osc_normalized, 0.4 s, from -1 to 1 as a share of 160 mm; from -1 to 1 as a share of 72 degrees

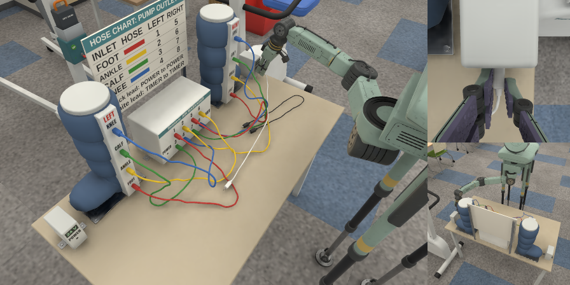R 776 -412 59, 28 0 -96, -1 -100 0, 13. Base. Camera 274 703 913, 37 -54 -76, -81 -58 2

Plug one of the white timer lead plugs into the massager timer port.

[-0.003, -0.001, -0.002, -0.002, 0.000, 0.006, 0.53, 0.000, 0.000, 0.000]
